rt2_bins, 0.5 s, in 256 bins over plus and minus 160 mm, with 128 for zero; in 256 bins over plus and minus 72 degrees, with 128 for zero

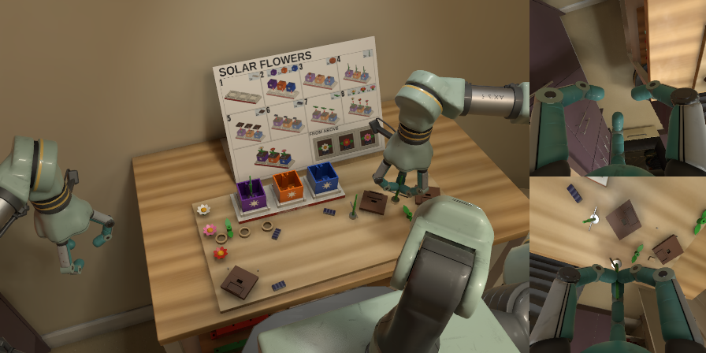R 412 -259 135, -1 0 -100, -16 -99 1, 2, tips 0 -10 132, 7 4 133, -8 5 132. L 447 386 146, 0 0 -100, 30 -95 0, 42, tips 0 29 133, 25 -14 133, -25 -14 133. Base. Camera -115 177 847, 66 -18 -73, -29 -96 -3

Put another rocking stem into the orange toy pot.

0 186 204 141 128 127 87 255 128 128 128 128 128 128 128 128 128 128 128 128 128 128 128 180 128 128 128 128 128 128 128 128 128 128 128 128
